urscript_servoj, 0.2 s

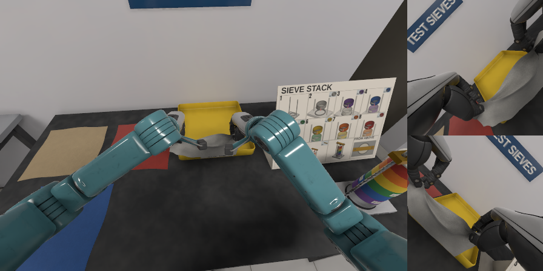R joints 36 17 -36 119 7 -90 34, 517 -103 932, 19 3 -98, 97 14 19, 0, tips 17 49 120, 22 63 125, 4 63 124. L joints 48 19 -53 116 5 -97 56, 518 76 935, 19 1 -98, -98 -2 -19, 0, tips 15 -35 124, 22 -48 125, 5 -50 124. Torso joints 298. Base. Head 0 48. Camera 150 0 1352, 67 0 -74, 0 -100 0
servoj([0.6277, 0.3017, -0.6236, 2.0844, 0.1166, -1.5707, 0.5900]) # right
rq_move(255) # right
set_thumb([0.017, 0.049, 0.120]) # right
set_index([0.022, 0.063, 0.125]) # right
set_middle([0.004, 0.063, 0.124]) # right
servoj([0.8424, 0.3297, -0.9219, 2.0179, 0.0820, -1.6906, 0.9800]) # left
rq_move(255) # left
set_thumb([0.015, -0.035, 0.124]) # left
set_index([0.022, -0.048, 0.125]) # left
set_middle([0.005, -0.050, 0.124]) # left
set_torso([0.298])
set_base([0.000, 0.000, 0.0000])
set_head([0.0007, 0.8393])

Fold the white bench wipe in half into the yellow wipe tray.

servoj([0.6797, 0.3140, -0.5843, 1.9757, 0.1771, -1.4596, 0.5322]) # right
set_thumb([0.019, 0.068, 0.110]) # right
set_index([0.021, 0.046, 0.118]) # right
set_middle([0.004, 0.055, 0.121]) # right
servoj([0.8905, 0.2775, -0.9190, 1.8841, 0.0553, -1.6181, 0.9706]) # left
set_thumb([0.016, -0.044, 0.122]) # left
set_index([0.020, -0.040, 0.121]) # left
